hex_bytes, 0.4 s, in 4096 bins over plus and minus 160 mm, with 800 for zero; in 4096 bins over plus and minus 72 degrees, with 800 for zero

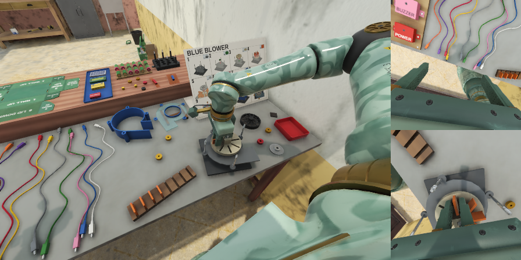R 77 426 346, 0 100 0, -22 0 98, 16. L -488 232 60, 0 100 0, 86 0 52, 110. Base. Head -31 47. Camera 525, 0 73 68, 100 0 0

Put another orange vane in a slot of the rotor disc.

7F5804713800800800DB3800800800800800800000800800800800800
